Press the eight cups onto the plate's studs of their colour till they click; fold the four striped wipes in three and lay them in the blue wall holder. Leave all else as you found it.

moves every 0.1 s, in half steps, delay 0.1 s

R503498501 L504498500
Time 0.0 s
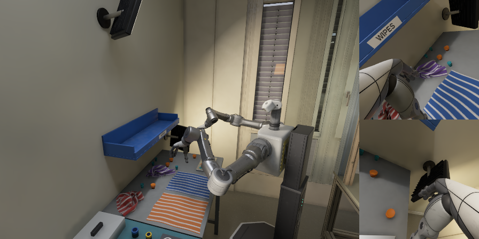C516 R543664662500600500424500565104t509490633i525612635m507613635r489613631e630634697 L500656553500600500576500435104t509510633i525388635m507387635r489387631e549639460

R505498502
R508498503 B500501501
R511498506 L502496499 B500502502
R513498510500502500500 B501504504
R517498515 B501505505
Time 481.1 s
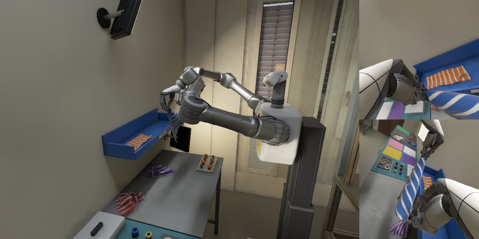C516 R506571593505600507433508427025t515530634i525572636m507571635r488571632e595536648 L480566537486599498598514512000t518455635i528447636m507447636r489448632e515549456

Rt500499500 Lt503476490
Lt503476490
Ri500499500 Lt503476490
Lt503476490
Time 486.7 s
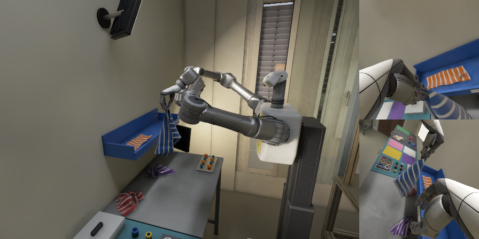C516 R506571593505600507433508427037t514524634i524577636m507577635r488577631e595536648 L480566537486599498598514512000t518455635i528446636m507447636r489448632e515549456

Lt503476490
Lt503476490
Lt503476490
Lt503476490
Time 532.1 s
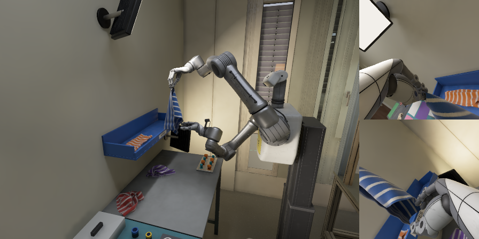C516 R503602560401505513513500599038t514523634i524578635m507578635r488579631e583657580 L487537566468590471583541537000t518454635i528446636m507448636r489448632e556504505

R465500503 Lt503476490
R463500504 Lt503476490
R463500504 Lt503476490
R468500504 Lt503476490
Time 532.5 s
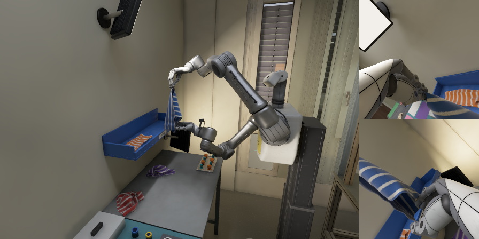C516 R495602561401505513513500599038t514524634i524578635m507578635r488579631e581655580 L487537566468590471583541537000t518454635i528446636m507448636r489448632e556505505

R473500503 Lt503476490
R480500503e490488508 Lt503476490
R485500501 Lt503476490
R494498500 Lt503476490
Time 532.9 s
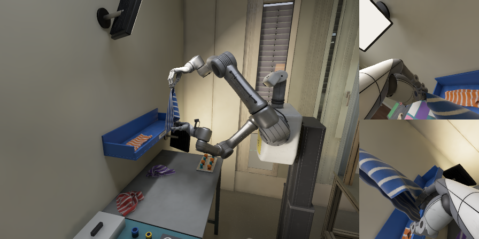C516 R488603561401505513513500599038t514524634i524578635m507578635r488579631e579653580 L487537566468590471583541537000t518454635i528446636m507448636r489448632e556504505

Lt503476490
Lt503476490
Lt503476490
Lt503476490
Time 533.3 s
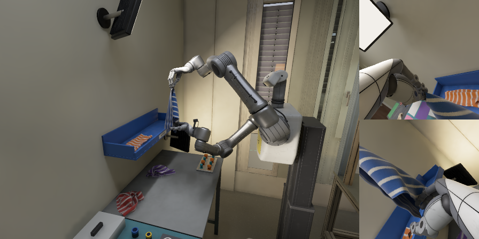C516 R487603562401505513513500599038t514524634i524578635m507578635r488579631e578652581 L487537566468590471583541537000t518454635i528446636m507448636r489448632e556504505

Lt503476490
Lt503476490
R503498501 Lt503476490
Lt503476490
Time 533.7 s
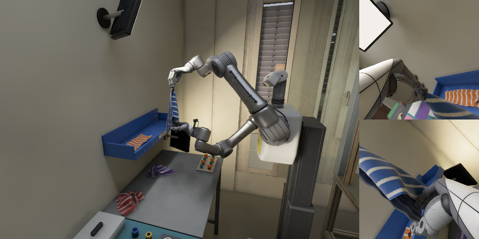C516 R487603562401505513513500599038t514524634i524578635m507578635r488579631e578652581 L487537566468590471583541537000t518454635i528446636m507448636r489448632e556504505

Lt503476490
Lt503476490
Lt503476490
Lt503476490
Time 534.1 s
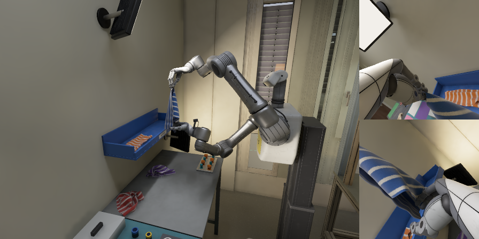C516 R487603562401505513513500599038t514524634i524578635m507578635r488579631e578652581 L487537566468590471583541537000t518454635i528446636m507448636r489448632e556504505

Lt503476490
Lt503476490
Lt503476490
Lt503476490
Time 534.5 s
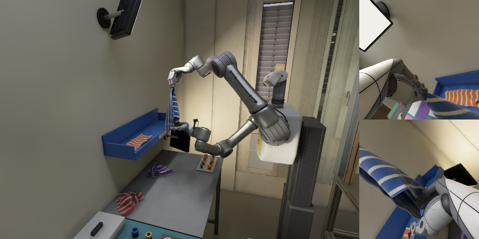C516 R487603562401505513513500599038t514524634i524578635m507578635r488579631e578652581 L487537566468590471583541537000t518454635i528446636m507448636r489448632e556504505

Lt503476490
Lt503476490
Lt503476490
Lt503476490
